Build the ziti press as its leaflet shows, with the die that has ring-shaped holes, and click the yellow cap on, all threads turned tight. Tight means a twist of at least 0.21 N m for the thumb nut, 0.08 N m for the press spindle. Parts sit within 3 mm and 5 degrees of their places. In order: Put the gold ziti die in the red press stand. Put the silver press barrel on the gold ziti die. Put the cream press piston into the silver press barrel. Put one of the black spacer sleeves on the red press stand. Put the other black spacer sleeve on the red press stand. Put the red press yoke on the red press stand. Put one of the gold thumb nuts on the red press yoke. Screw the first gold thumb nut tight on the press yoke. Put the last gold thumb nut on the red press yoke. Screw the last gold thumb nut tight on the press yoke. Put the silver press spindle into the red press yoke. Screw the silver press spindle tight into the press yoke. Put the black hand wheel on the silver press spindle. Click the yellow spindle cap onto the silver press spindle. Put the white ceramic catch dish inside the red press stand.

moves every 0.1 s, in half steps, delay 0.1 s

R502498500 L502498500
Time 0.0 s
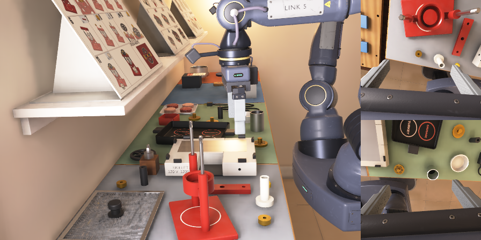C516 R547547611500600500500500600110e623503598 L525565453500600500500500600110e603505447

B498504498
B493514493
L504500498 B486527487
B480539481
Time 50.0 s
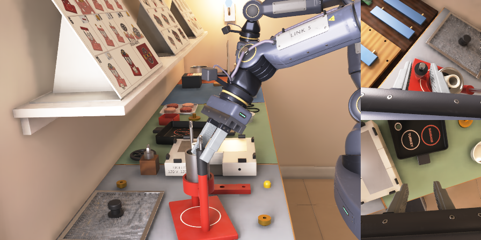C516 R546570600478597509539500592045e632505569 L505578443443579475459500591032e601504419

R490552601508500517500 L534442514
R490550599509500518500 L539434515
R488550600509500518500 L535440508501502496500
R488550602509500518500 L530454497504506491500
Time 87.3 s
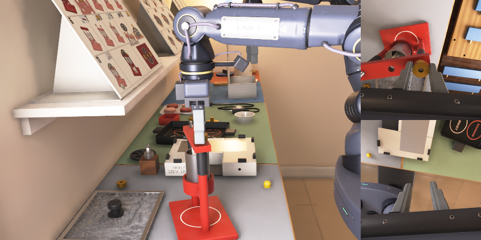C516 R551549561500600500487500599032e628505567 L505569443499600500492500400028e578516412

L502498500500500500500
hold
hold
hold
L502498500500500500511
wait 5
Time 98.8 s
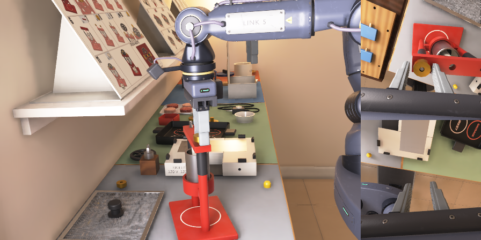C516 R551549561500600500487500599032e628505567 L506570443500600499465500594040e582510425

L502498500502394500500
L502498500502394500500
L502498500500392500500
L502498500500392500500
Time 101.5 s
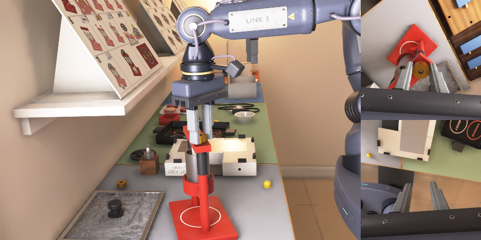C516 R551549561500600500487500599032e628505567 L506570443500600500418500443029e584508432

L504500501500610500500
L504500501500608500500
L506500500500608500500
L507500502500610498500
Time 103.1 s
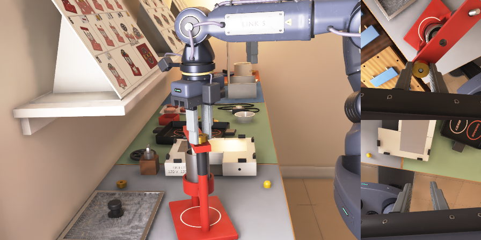C516 R551549561500600500487500599032e628505567 L505570443499600501583501555029e581511420

L507498496498608499500
L507498496498608499500
L508498498498610499500
L508498498498610499500e489512482
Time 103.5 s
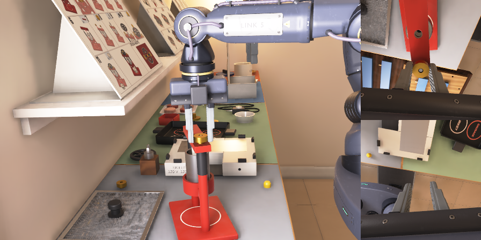C516 R551549561500600500487500599032e628505567 L505570443499600500598501479029e580513417

L508498498500608498500
L508498498500608498500
L508498498500608498500
L508500498500606498500
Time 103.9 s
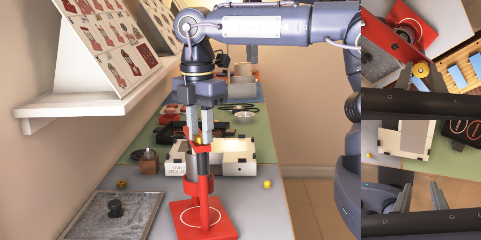C516 R551549561500600500487500599032e628505567 L505570443499600500555501417029e579515414

L508500498498608499500
L507500496498598499500
L508498498500560498500
L508498498500522498500
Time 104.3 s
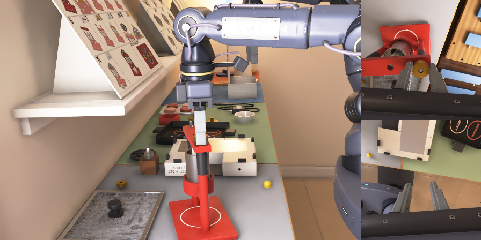C516 R551549561500600500487500599032e628505567 L505570443499600500494500400029e578516412

hold
hold
L502498500500500500500
hold
hold
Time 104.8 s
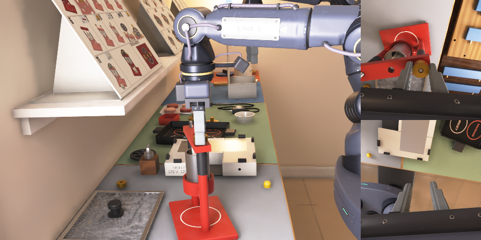C516 R551549561500600500487500599032e628505567 L505570443499600500492500400029e578516412

hold
L504498499500500500511
hold
hold
hold
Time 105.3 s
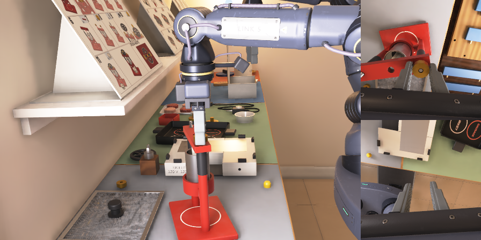C516 R551549561500600500487500599032e628505567 L506570443499600500492500400040e578516412

L502500500500496500500
L504500499500462498500
L504500499500420498500
L504498499500396500500
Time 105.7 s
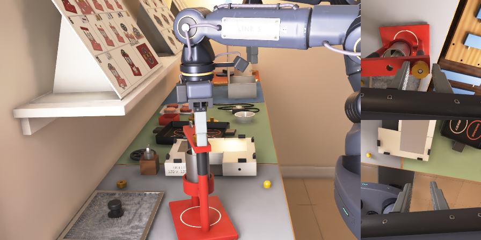C516 R551549561500600500487500599032e628505567 L506570443500600500521500402040e578516413

L504498499500394502500
L504498499500394500500
L502498500500394500500
L500498500500394500500
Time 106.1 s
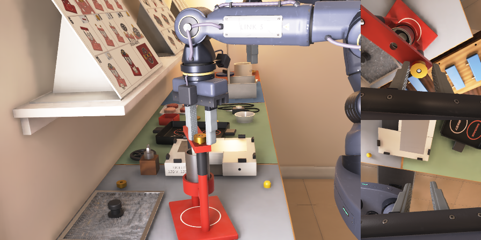C516 R551549561500600500487500599032e628505567 L506570443500600500584500446040e580514416

L502498500500394500500
L502498500500394500500
L502498500500392500500
L502498501500392500500
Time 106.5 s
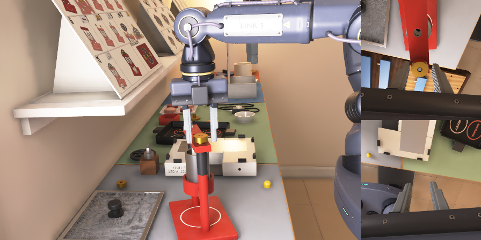C516 R551549561500600500487500599032e628505567 L506570443500600500598500520040e580513418

L502500500500392500500
L502500500500392502500
L502498500500392502500
L504498499500390500500
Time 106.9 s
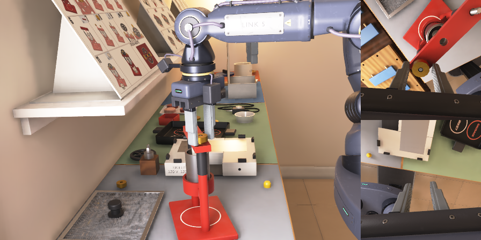C516 R551549561500600500487500599032e628505567 L506570443499600500554500584040e582511421

L504498499500394500500
L502500500500392500500
L502498500500394500500
L502498500500394500500
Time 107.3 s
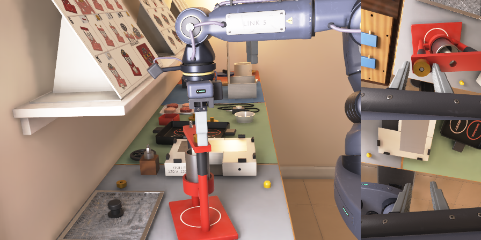C516 R551549561500600500487500599032e628505567 L506570443500600499479500598040e582510424

L502498501500392500500
L502500500500392502500
L502500500500396502500
L502498500500392502500
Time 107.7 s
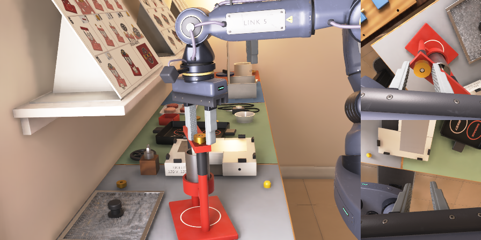C516 R551549561500600500487500599032e628505567 L506570443500600500416500553040e583509427

L502498500502394500500
L502498500502394500500
L502498500500392500500
L502498500500392500500
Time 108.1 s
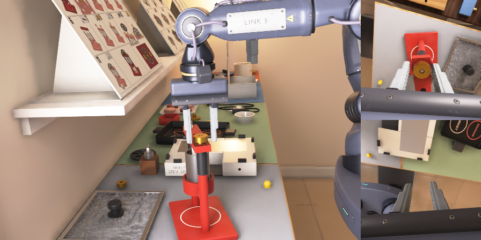C516 R551549561500600500487500599032e628505567 L506570443500600500402500478040e583509430

L504498499500394502500
L502500500500394500500
L502498500500396500500
L502500500500432500500
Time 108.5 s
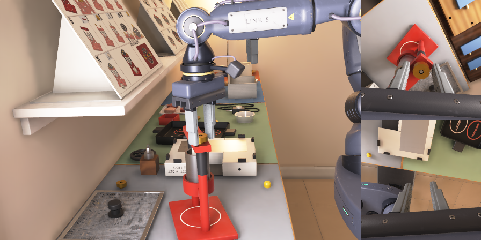C516 R551549561500600500487500599032e628505567 L506570443500600500445500416040e584508434

L504498499500472500500
hold
hold
L502500500500500500481
hold
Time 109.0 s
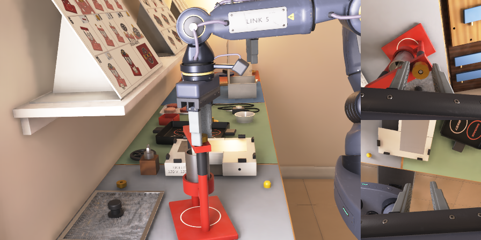C516 R551549561500600500487500599032e628505567 L506570443500600500456500410040e584508435

hold
L502498500
hold
hold
L502498500500506502500
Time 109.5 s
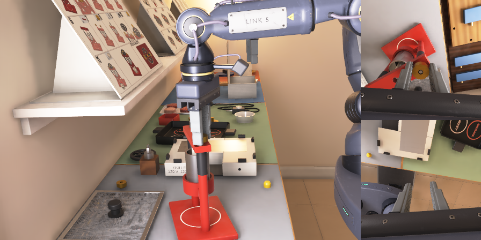C516 R551549561500600500487500599032e628505567 L506570443500600500456500410029e584508435

L502498500500540502500
L502498500498582500500
L502498500498604500500
L502498501500606500500
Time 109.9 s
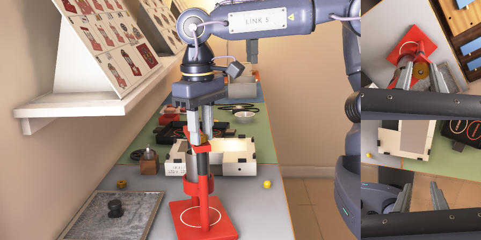C516 R551549561500600500487500599032e628505567 L506570443500600500419500441029e584508432

L502498501500610500500
L505498503500608500500
L505498503500606500500
L507498502500610500500
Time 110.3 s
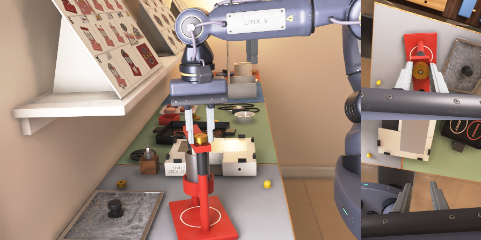C516 R551549561500600500487500599032e628505567 L505570443500600500401500516029e583509429

L507498502500610500500
L509498502500610498500
L509498502500606498500
L511498501500608498500
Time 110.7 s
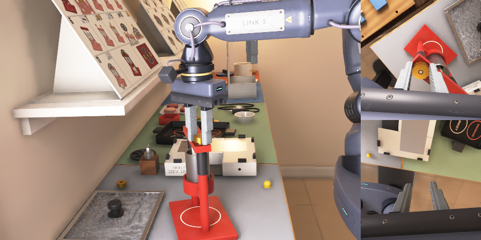C516 R551549561500600500487500599032e628505567 L505570443499600500443500582029e583510426

L511498501500608498500
L510498500500610498500
L510498498499608496500
L510498498499608496500
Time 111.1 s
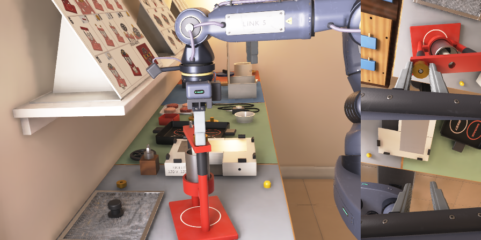C516 R551549561500600500487500599032e628505567 L505570444499600500519500598028e582511423

L510498498498608499500
L509498496498606499500
L509498496498584499500
L507498496498562499500
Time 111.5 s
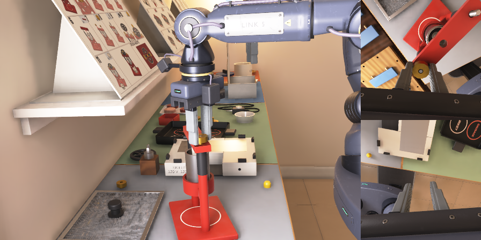C516 R551549561500600500487500599032e628505567 L505570444499600501579500561028e581511420

L507498496498552499500
L507498496498548499500
L507498496498548499500
L507498496498548499500
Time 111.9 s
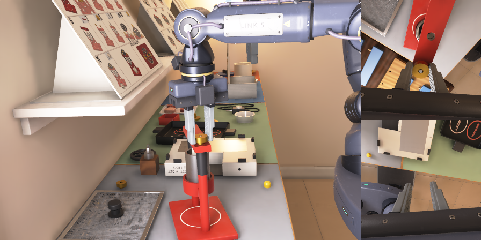C516 R551549561500600500487500599032e628505567 L505570444499600501596500528028e581512419

L507498496498548499500
L507498494498548499500
L507498494498548500500
L507498494498548500500
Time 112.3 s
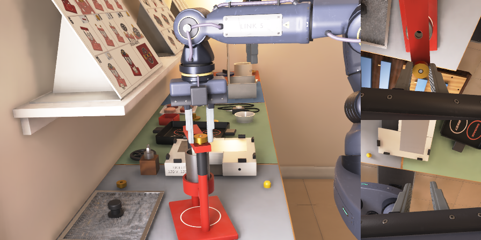C516 R551549561500600500487500599032e628505567 L505570444500600501600501492028e580513418

L507498494498548500500
L507498494498550499500
L505498497498550499500e493508489
L505498497498548500500
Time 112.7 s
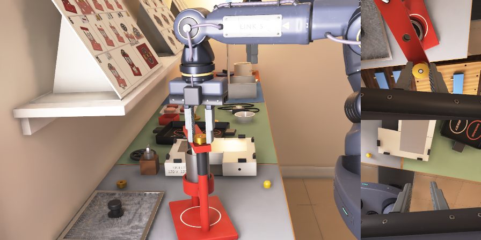C516 R551549561500600500487500599032e628505567 L506570444500600500591500458028e580514416

L505498497500538500500
L502498500500492500500
hold
hold
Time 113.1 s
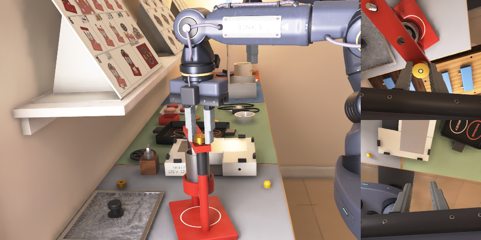C516 R551549561500600500487500599032e628505567 L506570444499600500588501452029e579514416

hold
hold
L502498500500498500511
hold
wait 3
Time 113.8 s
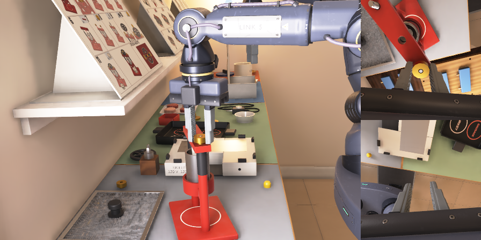C516 R551549561500600500487500599032e628505567 L505570444499600500588501453039e579514416

hold
L504500499500494500500
L504500499500468500500
L502498500500442500500
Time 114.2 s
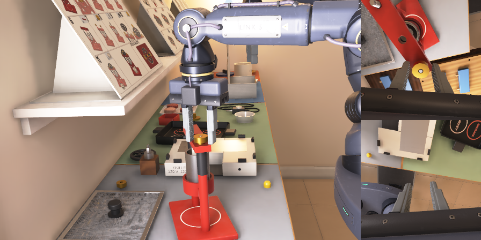C516 R551549561500600500487500599032e628505567 L506570443500600500592500462039e579514416

L502498500500428500500
L502498500500426500500
L502498500500426500500
L502498501500430502500
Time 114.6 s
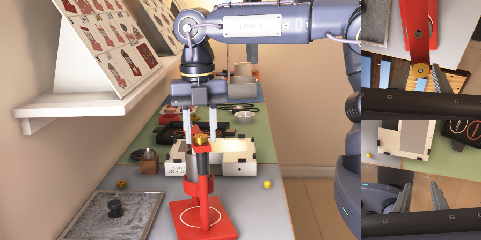C516 R551549561500600500487500599032e628505567 L506570443500600500599500515039e580513418

L502498501500456502500
L502498500500484500500
hold
hold
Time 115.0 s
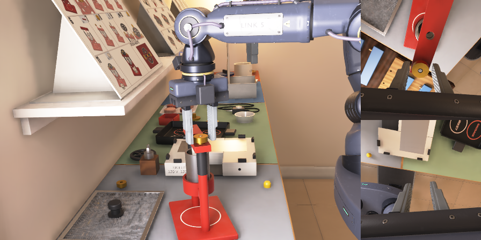C516 R551549561500600500487500599032e628505567 L506570444500600500594501534039e580512419

L502476501502500500508
L501456506502498501500
L499460519507490502500
L493476537512482505500
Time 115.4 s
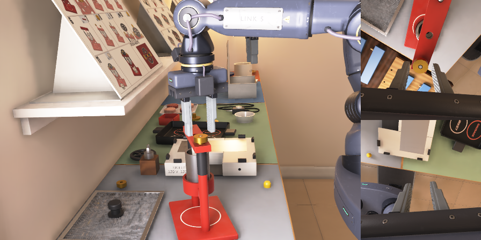C516 R551549561500600500487500599032e628505567 L505564445499600502593500537042e580512420

L486488553516476508500
L484492562519472510500
L485494564519470512500
L483494566520470514500
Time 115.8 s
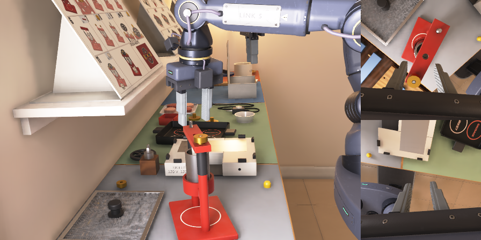C516 R551549561500600500487500599032e628505567 L502562458490599514584500555047e580512421

L483492564518470514500
L482492562518470514500
L480492563518468516500
L480494561516468517500
